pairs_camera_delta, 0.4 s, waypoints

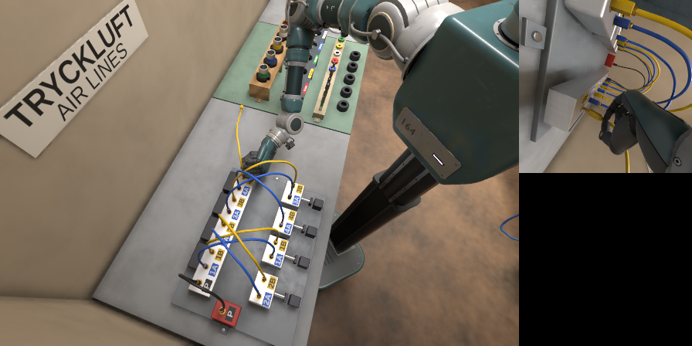R -64 -12 814, -93 28 24, 14 87 -47, 0, tips 17 41 107, 19 56 107, 6 45 63, -10 44 56, -22 42 51. Base. Camera 821, 2 -48 -88

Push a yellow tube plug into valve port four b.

position x=+2 y=+7 z=+3 rotation rx=+4.7 ry=-1.5 rz=+0.3 thumb thumb_x=+3 thumb_y=+16 thumb_z=-11 index index_x=+3 index_y=-14 index_z=-8 middle middle_x=+0 middle_y=+0 middle_z=+0 ring ring_x=+0 ring_y=+0 ring_z=+0 little little_x=+0 little_y=-1 little_z=+0 | base forward=+0 left=+0 turn_left=+0.0
